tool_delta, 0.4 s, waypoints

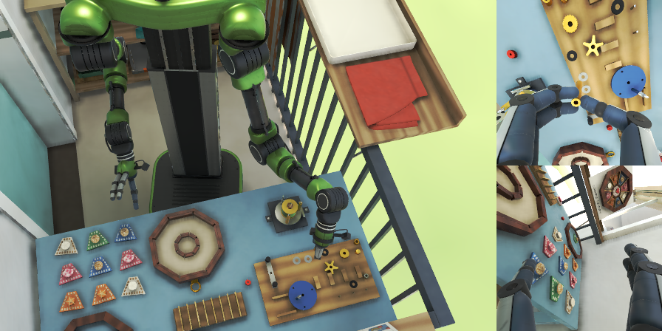R -373 1521 623, 6 15 -99, -26 -95 -16, 126, tips 0 -75 146, 12 74 147, -12 74 147. L 281 1532 476, 1 100 -1, -19 -1 -98, 0, tips 0 9 129, 12 -9 131, -12 -8 130. Base. Camera 1674, 3 89 45, 100 -3 0

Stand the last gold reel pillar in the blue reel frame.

R500500500500500500500t500500500i500500500m500500500 L389373459501499517499t500498499i500503499m500500500 B500500500
